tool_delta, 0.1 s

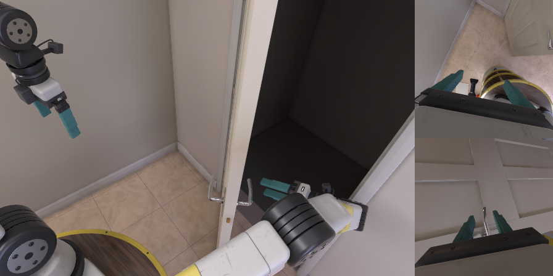R 224 743 524, -77 31 55, 35 94 -4, 50. L -372 464 522, -3 99 11, 82 8 -57, 110. Camera 1664, 2 70 71, 100 -3 0

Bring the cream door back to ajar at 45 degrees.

R501500505502501500500
